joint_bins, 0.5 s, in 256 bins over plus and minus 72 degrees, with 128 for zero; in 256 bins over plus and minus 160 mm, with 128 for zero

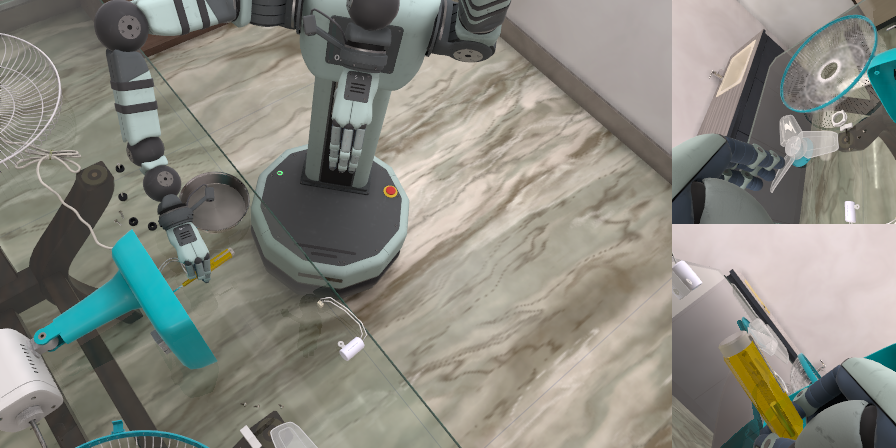R joints 110 49 21 97 -30 5 -82, 586 -231 55, 43 26 -87, 69 52 50, 0, tips 13 33 103, 15 40 103, 5 39 51, -9 36 47. L joints 156 -3 63 73 72 -36 -15, 484 -18 423, 0 0 -100, -100 0 0, 81, tips 13 10 103, 18 -89 104, 3 -89 105, -11 -90 102. Torso joints 637. Camera 1059 -28 1133, -51 3 -86, -13 99 11

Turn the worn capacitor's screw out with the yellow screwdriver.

145 107 122 124 166 114 147 0 128 128 128 128 128 128 128 128 128 128 128 128 128 128 128 128 128 128 128 255 128 128 128 128 128 128 128 128 128 128 128 128 128
